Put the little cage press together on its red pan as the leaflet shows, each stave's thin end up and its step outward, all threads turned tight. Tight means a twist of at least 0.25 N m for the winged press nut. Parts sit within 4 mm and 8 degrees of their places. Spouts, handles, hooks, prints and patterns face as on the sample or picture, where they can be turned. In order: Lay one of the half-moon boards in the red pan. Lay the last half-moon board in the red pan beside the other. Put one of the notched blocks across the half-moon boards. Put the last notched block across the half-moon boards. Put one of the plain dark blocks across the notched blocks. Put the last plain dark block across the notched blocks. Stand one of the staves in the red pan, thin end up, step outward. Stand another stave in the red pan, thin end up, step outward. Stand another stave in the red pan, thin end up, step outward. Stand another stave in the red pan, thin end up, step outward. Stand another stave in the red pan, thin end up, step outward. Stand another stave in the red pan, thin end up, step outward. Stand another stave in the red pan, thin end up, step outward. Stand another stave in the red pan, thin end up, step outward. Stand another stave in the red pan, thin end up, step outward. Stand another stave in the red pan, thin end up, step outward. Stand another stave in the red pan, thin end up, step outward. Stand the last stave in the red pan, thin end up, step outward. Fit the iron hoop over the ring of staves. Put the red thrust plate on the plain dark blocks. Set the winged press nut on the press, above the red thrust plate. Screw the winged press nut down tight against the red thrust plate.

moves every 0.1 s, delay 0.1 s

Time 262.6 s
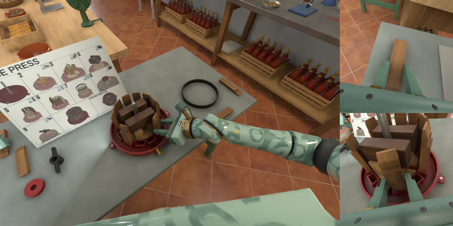C555 R485626321422553535541500591035e595589278 L327645317461572557583499556029e382592222

R503498498 L500498500500500500490
R507495497 L501494499
R512492495 L502488498500499498500
R520488494500500499500 L508481496501497494500
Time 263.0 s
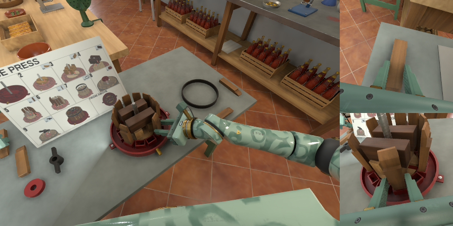C555 R487626321422553535541500591035e597588277 L327644317461572557583500556029e382592222

R527485495499500499500 L519477491502495488500
R536482500497501497500 L532475486504492482500e503500478
R546481508495502495500 L546476480504489477500e508503474
R553482518493503493500 L556479477503488474500e511504472
